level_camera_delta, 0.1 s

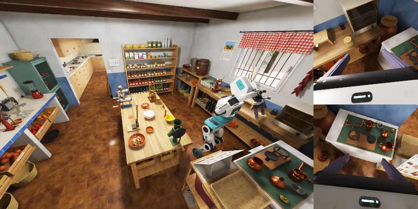R 1152 727 893, 24 86 -44, -88 0 -47, 128. L 1391 744 1151, 71 71 -2, -3 0 -100, 128. Base. Camera 1172, 1 55 83, 100 -1 0

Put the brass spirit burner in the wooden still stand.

R499499502500500500500 L499499502500500500500 B509500504
